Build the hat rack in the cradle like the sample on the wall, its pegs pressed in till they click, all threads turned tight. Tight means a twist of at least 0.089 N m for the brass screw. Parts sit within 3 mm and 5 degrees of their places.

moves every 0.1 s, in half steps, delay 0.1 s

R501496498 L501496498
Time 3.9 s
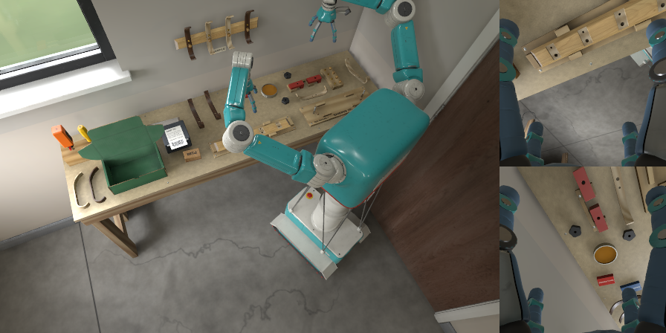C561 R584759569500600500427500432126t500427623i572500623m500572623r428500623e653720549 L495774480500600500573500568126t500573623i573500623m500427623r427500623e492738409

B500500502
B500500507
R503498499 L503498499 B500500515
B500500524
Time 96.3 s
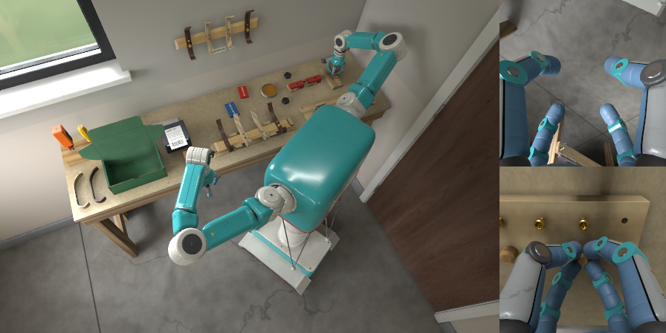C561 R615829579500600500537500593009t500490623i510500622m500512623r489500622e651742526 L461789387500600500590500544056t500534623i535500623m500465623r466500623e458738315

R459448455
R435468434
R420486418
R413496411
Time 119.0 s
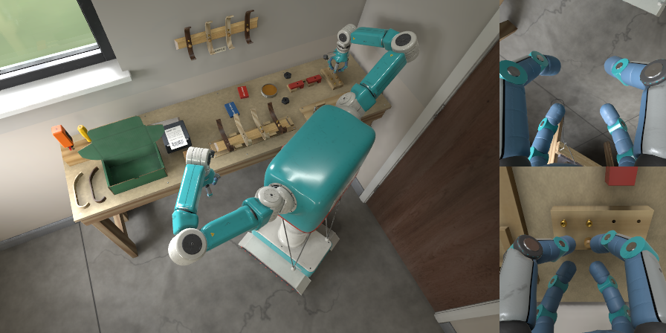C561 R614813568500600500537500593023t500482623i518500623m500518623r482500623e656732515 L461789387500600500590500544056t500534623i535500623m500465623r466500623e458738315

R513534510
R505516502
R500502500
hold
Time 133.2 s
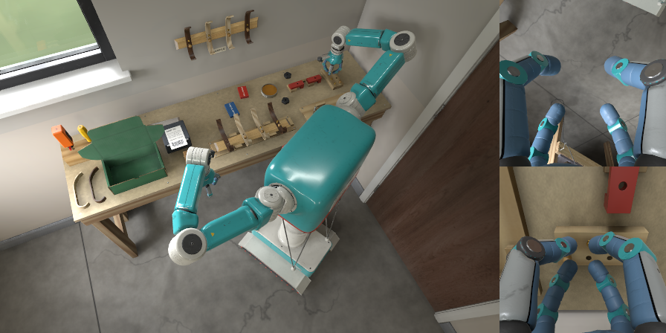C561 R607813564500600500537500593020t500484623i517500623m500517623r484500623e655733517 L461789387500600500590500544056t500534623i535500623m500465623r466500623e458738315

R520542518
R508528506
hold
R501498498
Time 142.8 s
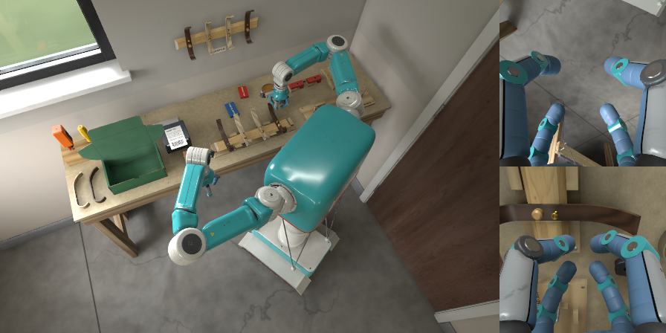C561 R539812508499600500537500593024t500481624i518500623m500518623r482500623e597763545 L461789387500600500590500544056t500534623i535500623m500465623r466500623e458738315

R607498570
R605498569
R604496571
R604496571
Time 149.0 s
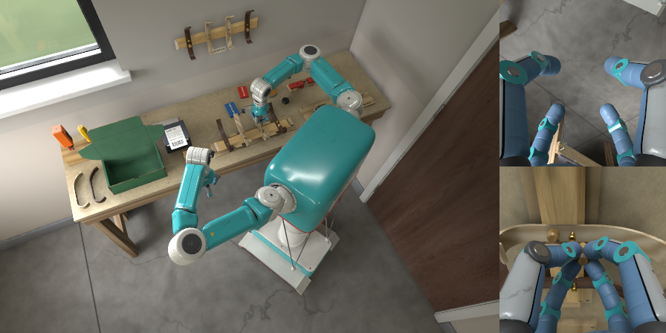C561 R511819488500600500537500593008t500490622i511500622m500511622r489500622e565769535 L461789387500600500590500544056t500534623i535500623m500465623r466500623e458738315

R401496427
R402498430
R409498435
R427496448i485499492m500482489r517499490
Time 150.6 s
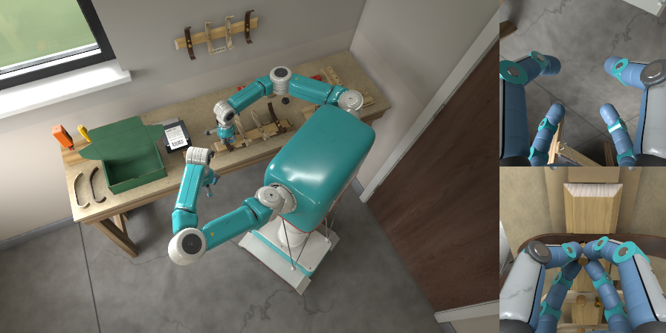C561 R476826464500600500537500593008t500490622i510500622m500511622r489500622e536772506 L461789387500600500590500544056t500534623i535500623m500465623r466500623e458738315

hold
R503500499
R503500497
hold
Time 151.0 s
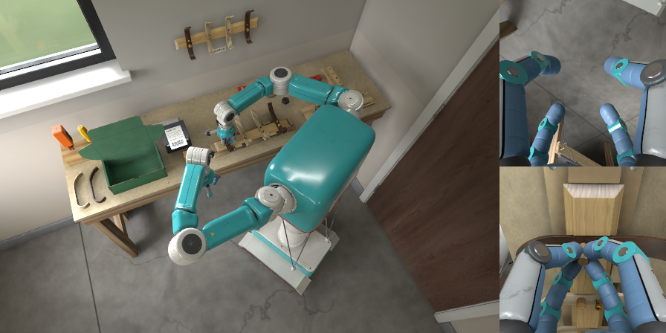C561 R476827464500600500537500593008t500490622i510500622m500511622r489500622e536772506 L461789387500600500590500544056t500534623i535500623m500465623r466500623e458738315

R502502496i478499485r525499482
R501508498
R503516499
R503518499
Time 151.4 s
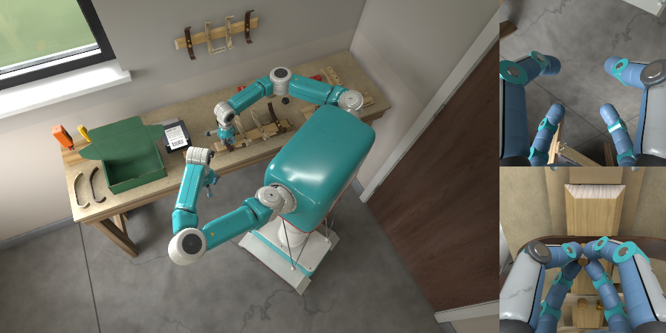C561 R476827464500600500537500593008t500490622i510500622m500511622r489500622e536772506 L461789387500600500590500544056t500534623i535500623m500465623r466500623e458738315

Ri476500483m500475482
hold
hold
R503496499
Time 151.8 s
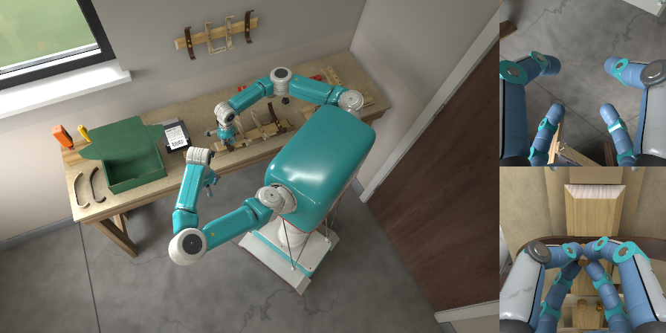C561 R477827464499600500537500593007t500490622i510500621m500511622r489500622e536772506 L461789387500600500590500544056t500534623i535500623m500465623r466500623e458738315

R502474501
R499458502
R502454501
R502470501
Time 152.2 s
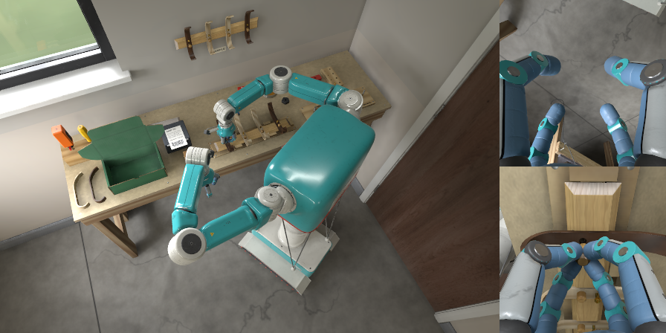C561 R477823464500600500536500593008t500490622i510500621m500511622r489500622e536770506 L460789387500600500590500544056t500534623i535500623m500465623r466500623e458738315

hold
R500496500
hold
hold
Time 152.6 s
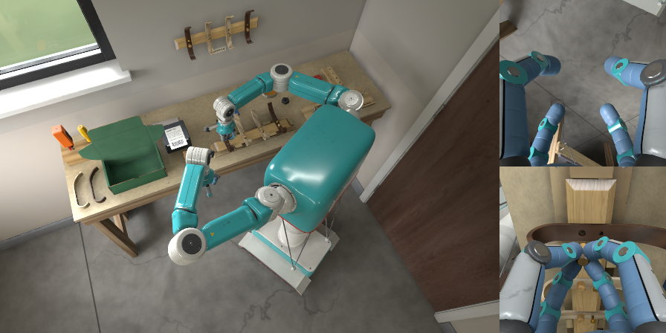C561 R477819464500600500537500593008t500490622i510500621m500511622r489500622e536768506 L461789387500600500590500544056t500534623i535500623m500465623r466500623e458738315

hold
R501516498
R501530498
R503530499501502498500
R503520499
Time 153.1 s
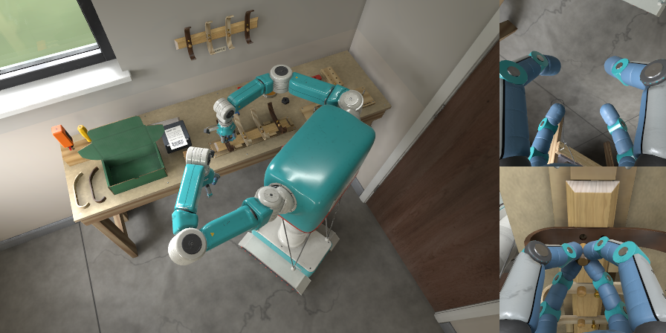C561 R477823464500600500536500593008t500490622i510500621m500511622r489500622e536770506 L461789387500600500590500544056t500534623i535500623m500465623r466500623e458738315

R501514498500500500500
R501512498
hold
hold
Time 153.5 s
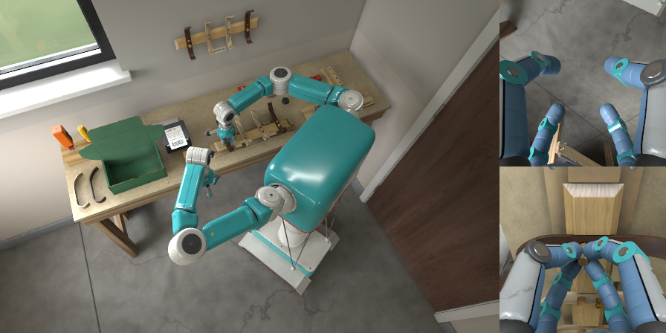C561 R477827464501600500537500593008t500490622i510500621m500511622r489500622e536772505 L461789387500600500590500544056t500534623i535500623m500465623r466500623e458738315

hold
R502498496
hold
hold
R503506499
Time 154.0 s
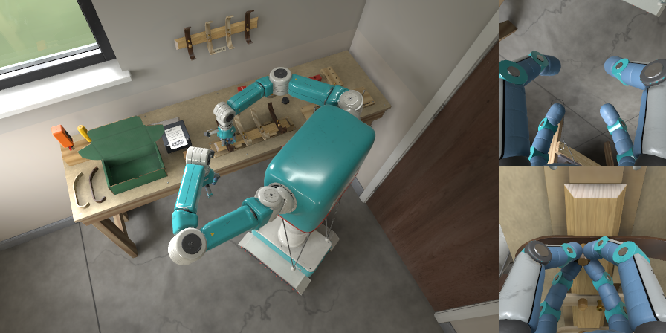C561 R477827464501600500537500593008t500490622i510500621m500511622r489500622e535772505 L461789387500600500590500544056t500534623i535500623m500465623r466500623e458738315

R503514499
R501512498
hold
hold
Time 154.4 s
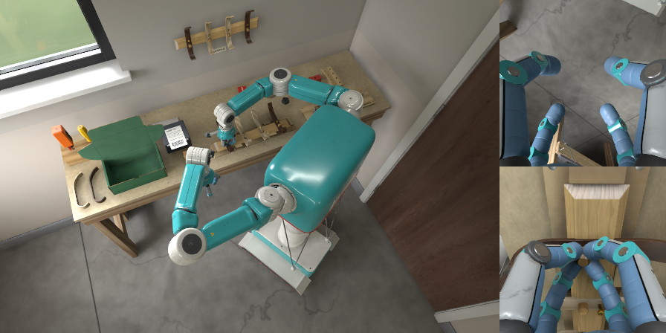C561 R477829464501600500537500593008t500490622i510500621m500511622r489500622e536773505 L461789387500600500590500544056t500534623i535500623m500465623r466500623e458738315

R501500498t500514492i481500488m500480488r520500488
Rt500505498i493500497m500493497r507500497
R501498498t500499500i501500500m500501500r499500500
Rt500498500i502500500m500502500r498500500
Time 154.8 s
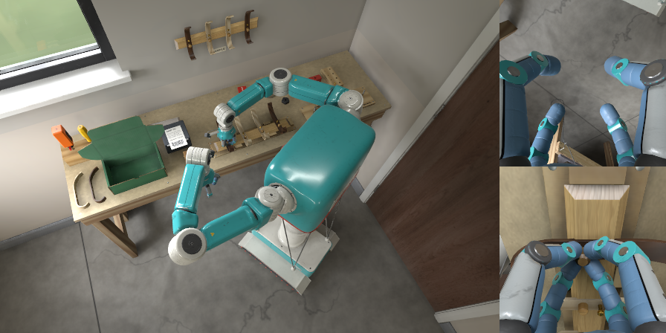C561 R477829464501600500537500593010t500489623i511500622m500512622r488500623e536773505 L461789387500600500590500544056t500534623i535500623m500465623r466500623e458738315

Rt500498499
hold
hold
R502494501m500500499
R502482501i500500499
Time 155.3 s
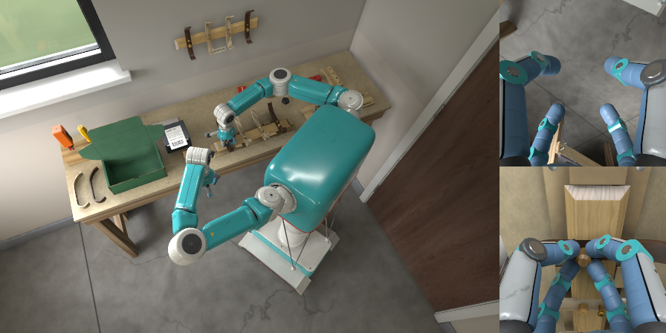C561 R477829463501600500537500593014t500487622i513500622m500514622r487500622e536773505 L461789387500600500590500544056t500534623i535500623m500465623r466500623e458738315

R503472499499500502500
R501478498
Rt500498501i502500501m500501501r499500500
R500496500m500502501r498500500
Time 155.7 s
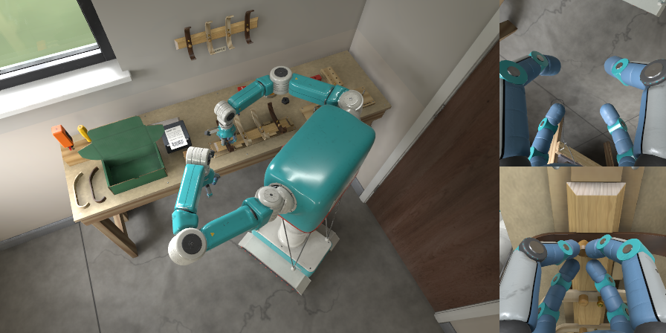C561 R477825464500600500537500593015t500486622i513500621m500514622r486500622e536771506 L461789387500600500590500544056t500534623i535500623m500465623r466500623e458738315

Rt500498501i503500502m500502501r498500501
Rt500502501i499500501m500498501r503500501
Rt500504501i497500501m500497501
Rt500505500i496500500r505500500
Rt500505500i495500500m500495500r506500500
Rt500505500i495500500m500495500r506500500
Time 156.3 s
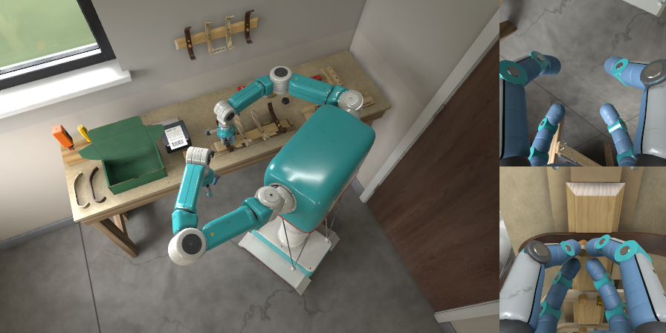C561 R477825464500600500537500593011t500489623i512500623m500513623r488500623e536771506 L461789387500600500590500544056t500534623i535500623m500465623r466500623e458738315

Rt500505500i495500500m500495500r506500500
Rt500505500i495500500m500495500r506500499
Ri494500500m500494500
Rt500504498i496500498m500495498r506500497
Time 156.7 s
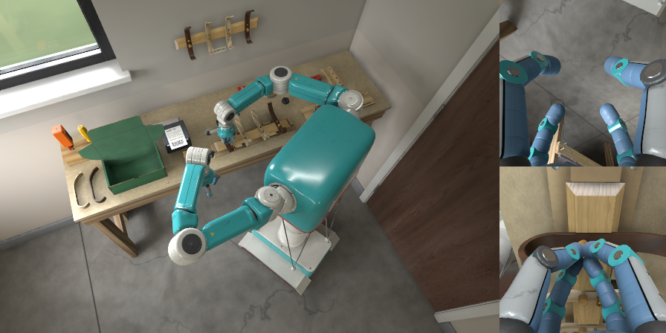C561 R477825464500600500537500593003t500493624i509500624m500509624r492500625e536771506 L461789387500600500590500544056t500534623i535500623m500465623r466500623e458738315

Rt500507496i492500495m500492495r510500495
R503498499i492500495m500492495
R503506499t500507497i492500496
R503514499
R501520498r510500497
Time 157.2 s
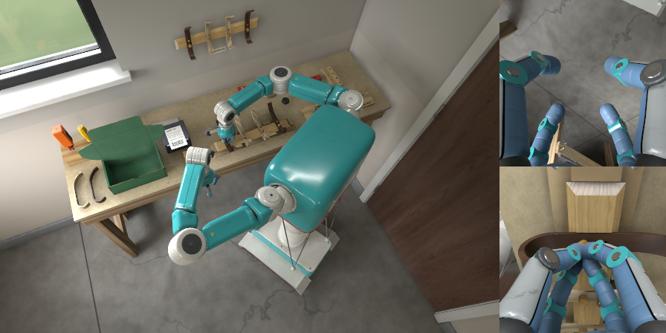C561 R477826464500600500537500593000t500494624i507500624m500507624r493500625e536771506 L461789387500600500590500544056t500534623i535500623m500465623r466500623e458738315

R500526500t500509495i489500494m500489494r514500494
hold
R501516498
hold
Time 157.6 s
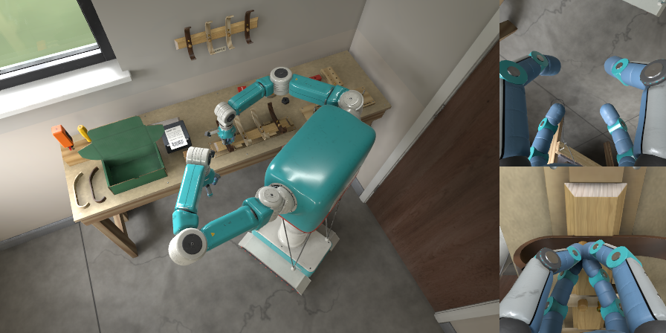C561 R477827464500600500537500593000t500494624i507500624m500507624r493500626e536772506 L461789387500600500590500544056t500534623i535500623m500465623r466500623e458738315

hold
R501490498t500507496i491500495m500491495r512500494
R503460499t500500497i498500497m500498497r503500496
R512430508t500492498i507500499m500507499r493500497
R529418518t500490499i509500500m500509500r490500498
R556438536
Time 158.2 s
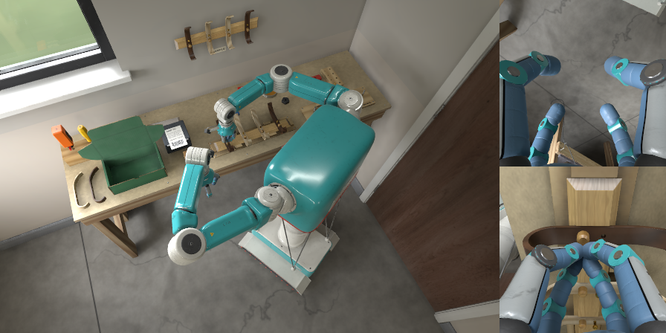C561 R478820464500600500537500593004t500491623i509500623m500509622r492500624e536768507 L460789387500600500590500544056t500534623i535500623m500465623r466500623e458738315

R580466556m500505501e561498580
R598488570
R605494573
R608498572
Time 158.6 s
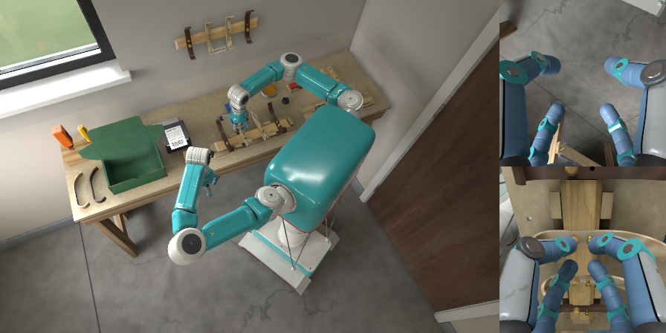C561 R494811475499600500537501593020t500483623i516500623m500516623r484500623e548766523 L461789387500600500590500544056t500534623i535500623m500465623r466500623e458738315

R606498572
R605498573
R605498573
R605498573
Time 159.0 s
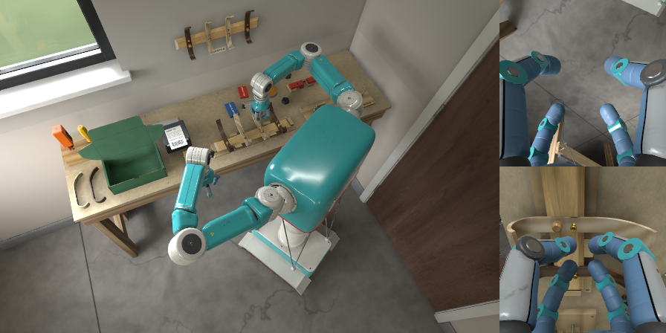C561 R517811492499600500537501593020t500483623i516500623m500516623r483500623e572766539 L461789387500600500590500544056t500534623i535500623m500465623r466500623e458738315

R607498574
R607498574
R606498572
R605498573
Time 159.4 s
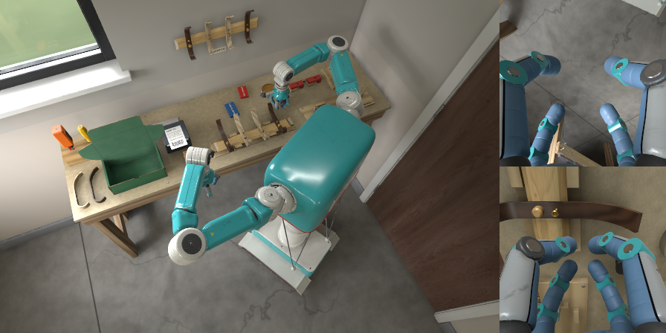C561 R540812508499600500537501593020t500483623i516500623m500516623r483500623e602763546 L461789387500600500590500544056t500534623i535500623m500465623r466500623e458738315

R607498574
R605498573
R603496573
R605496573
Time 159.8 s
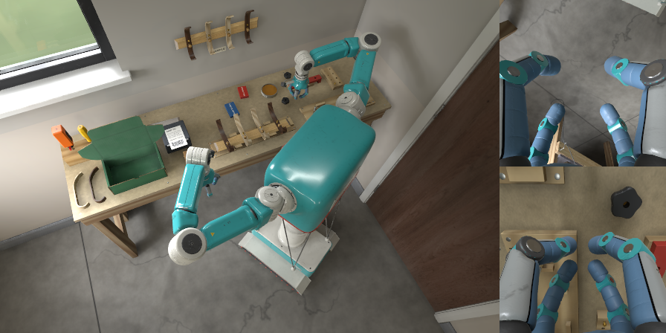C561 R563812523499600499537501593020t500483623i516500623m500516623r483500623e634752539 L461789387500600500590500544056t500534623i535500623m500465623r466500623e458738315

R607496574
R606498576
R604498575e545450433
R605498573
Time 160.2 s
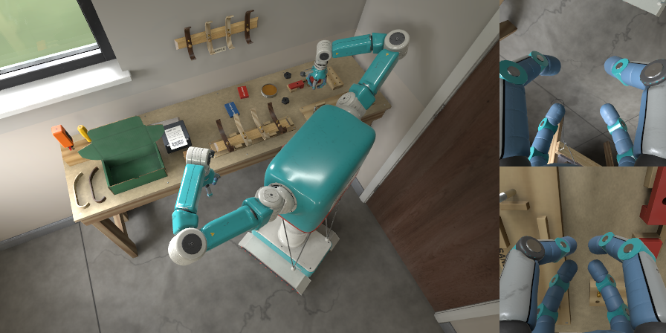C561 R586812540499600499537501593020t500483623i516500623m500516623r483500623e652735521 L461789387500600500590500544056t500534623i535500623m500465623r466500623e458738315

R603500573
R594508564
R578518555
R552534536
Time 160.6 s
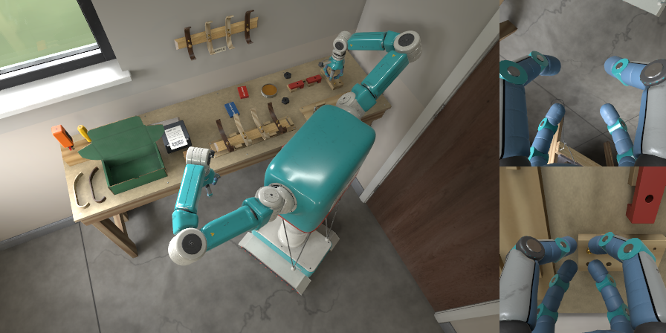C561 R608813555499600499537501593020t500483623i516500623m500516623r483500623e657729511 L461789387500600500590500544056t500534623i535500623m500465623r466500623e458738315

R525542518
R508530506
hold
R501498498
